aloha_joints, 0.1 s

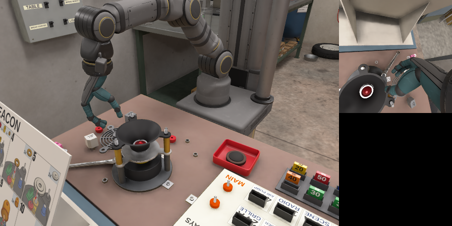R joints 11 34 17 60 -14 82 57, 555 4 148, -29 42 -86, 52 -69 -51, 37, tips 12 15 105, 20 64 106, 5 64 105. Torso joints 488. Base. Camera 852 441 470, -65 -55 -52, -64 77 -2
[0.196, 0.595, 0.297, 1.052, -0.249, 1.435, 1.003, 0.46, 0.012, 0.015, 0.105, 0.020, 0.064, 0.106, 0.005, 0.064, 0.105, 0.488, 0.000, 0.000, 0.000]

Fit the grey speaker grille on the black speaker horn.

[0.286, 0.463, 0.327, 1.281, -0.245, 1.230, 0.792, 0.46, 0.012, 0.014, 0.105, 0.020, 0.064, 0.106, 0.005, 0.064, 0.105, 0.488, 0.000, 0.000, 0.000]
